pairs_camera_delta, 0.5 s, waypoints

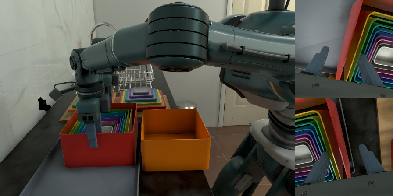R -142 27 876, 3 95 32, -1 -32 95, 59. L -140 105 656, 3 94 35, 0 -35 94, 59. Base. Camera 415, -3 -94 -33

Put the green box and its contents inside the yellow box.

R: position x=+0 y=+3 z=+6 rotation rx=+0.8 ry=+0.1 rz=+0.0 grip=-1 | L: position x=-1 y=+6 z=-3 rotation rx=-0.8 ry=-0.2 rz=+0.0 grip=-1
